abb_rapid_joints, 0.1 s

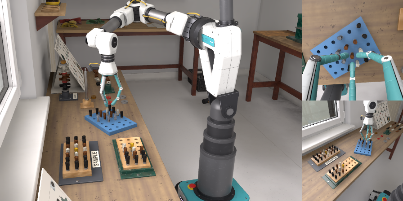R joints 116 63 -120 115 -88 74 -2, 458 -254 91, 0 0 -100, -62 -79 0, 22, tips 0 -17 199, 15 9 200, -15 8 200. Torso joints 245. Base. Camera 690 1234 700, -26 -89 -37, -96 27 2
MoveAbsJ [116.4,62.7,-120.3,114.6,-88.3,74.0,-2.5], vmax, fine, tool0;
g_MoveTo 21.5;
Set_thumb [0.0,-17.0,199.0];
Set_index [14.9,8.6,199.7];
Set_middle [-15.2,8.3,199.8];
Set_torso [245.4];
Set_base [0.0,0.0,0.0];

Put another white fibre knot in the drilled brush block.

MoveAbsJ [116.3,65.1,-122.6,112.8,-89.5,72.8,-8.3], vmax, fine, tool0;
g_MoveTo 21.2;
Set_index [15.2,8.7,199.8];
Set_middle [-15.1,8.2,199.8];
Set_torso [244.5];
